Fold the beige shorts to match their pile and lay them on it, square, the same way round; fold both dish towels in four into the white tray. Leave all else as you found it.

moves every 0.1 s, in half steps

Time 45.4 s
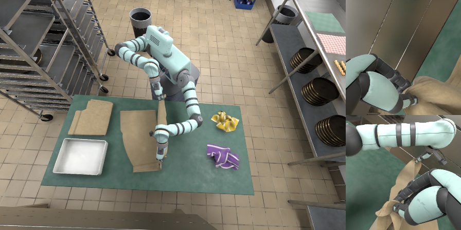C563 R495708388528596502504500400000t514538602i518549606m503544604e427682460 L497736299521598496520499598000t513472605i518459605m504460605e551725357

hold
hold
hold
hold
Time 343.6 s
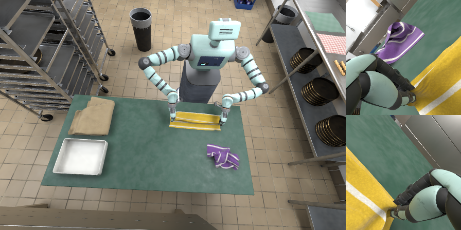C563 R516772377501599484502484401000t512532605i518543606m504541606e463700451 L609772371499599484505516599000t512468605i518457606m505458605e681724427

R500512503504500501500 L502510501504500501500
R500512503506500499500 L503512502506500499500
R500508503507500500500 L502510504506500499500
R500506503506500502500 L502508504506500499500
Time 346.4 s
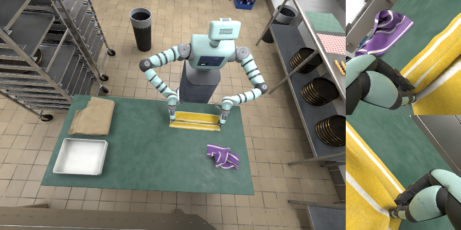C563 R516779379500600494502494400000t512532605i518543606m504541606e465702448 L610779373500600495505505600000t513468605i518457606m505458605e680726427

R501500496t501493499i500514501m500511499 L502498497t500508500i500487501m499488500
R500500493t500479499i500524500m500526499 L501498496t500521500i500475501m499478501
R500498493t501476499m500525500 L501498496t500524500i499475499m499475500
R502498497t500475499i500521498m500517500 L500498497t500521500
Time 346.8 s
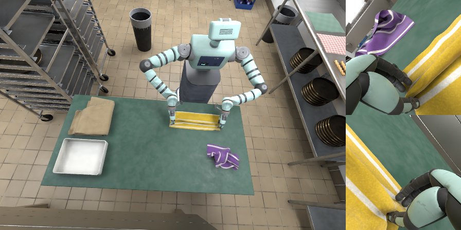C563 R516779377500600494502494400029t513521604i518561606m504562605e465703447 L610779371500600495505505600030t513482605i519439607m504440606e680726427

R502498497t500481498i500508499m500507500 L500498497t500514499
R502498497t500486498 Lt500510499i500498500m500498500
R502498497t500491499i500499500 L500496497
R501498496500500500500t500496500 L501496496
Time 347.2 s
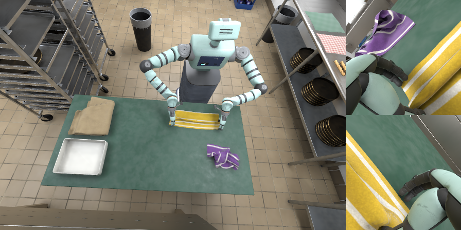C563 R516779376500600494502494400054t513502603i518570605m504568605e466703447 L609779370500600495505505600051t513495604i518431605m503431605e679726426

R501498496t500500501 Lt500499500i500501500
R502498497t500503501 L501498498t501489500i500505499m500503499
R501498496t500505501 L501498496t501481499i499510499m500505499
R500498493t500506500 Lt501478498i499512498m500506499
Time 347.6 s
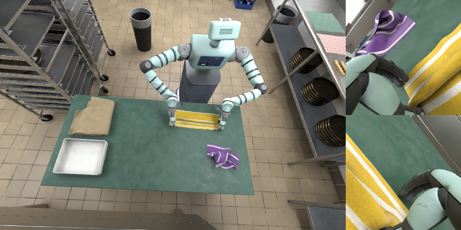C563 R516779375500600495502495400054t513503604i518569605m504568605e466703446 L609779369500600495505505600041t513488604i518436605m503434605e679726426

R500498493t500506500 L500498497t500502501i500496501m500497501
R501498496t500507500 L501498496t499509501
R501498498
R501498498t500506500 L500496500t499508500i500496500
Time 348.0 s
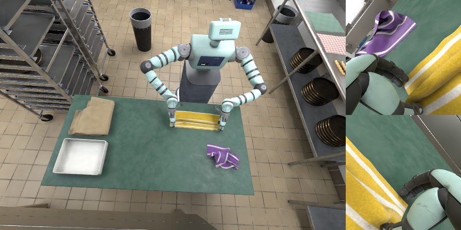C563 R516779373500600495502495400049t513507604i518569605m504568605e466703445 L609779368500600495505505600040t513486604i518434606m503432606e678726426

Rt500505501 Lt500505500
L502498501t500504500
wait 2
Lt501500500
Rt500501500
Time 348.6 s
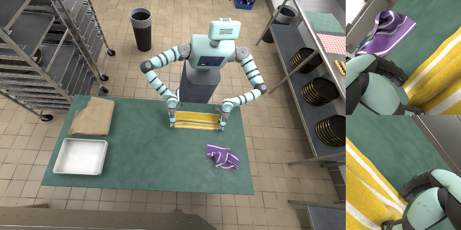C563 R516779373500600495502495400045t513511605i518569605m504568605e467703445 L609779368500600495505505600048t513492604i517432605m503431606e678726426

R502496501 L502494501
R502482501500500500500 L500480503t500499501
R503468502503500500500 L499466502503500500500
R505462503504500501500t500499500 L498462503506500499500t500498500
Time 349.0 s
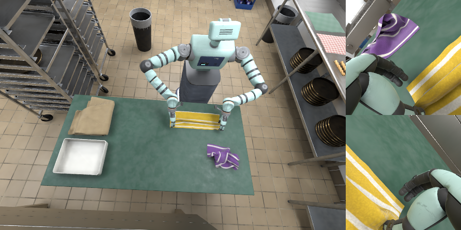C563 R516775373500600497502496400045t513512605i518569605m504568605e466701446 L609774368500600496505504600047t513491605i517432605m503431606e678724426

R507466505504500501500 L497468505
R510476507t500498500 L494478505503498500500
R515486506502502501500 L490488507
R524492507 L483490510
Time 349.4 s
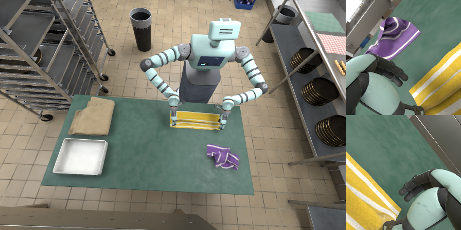C563 R519771374500600499501499400046t513510605i518569605m504568605e467699445 L607771369500600498504502600046t513490605i517432605m503431606e677721424

R533492509501502498500 L477492511
R539492511501504498500 L474494513502498501500
R545494513 L468494517
R550494513502502501500e524500470 L466494517
